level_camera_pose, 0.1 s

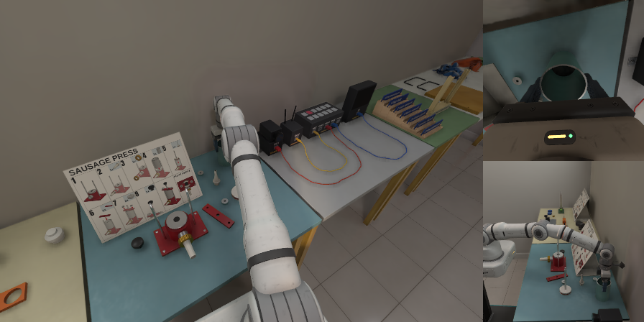R -78 677 846, 0 100 0, 90 0 45, 80. Base. Camera 775, 0 67 74, 100 0 0
R480669462500600500590500545080 B500500500

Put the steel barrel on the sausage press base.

R480663461500600500590500544070
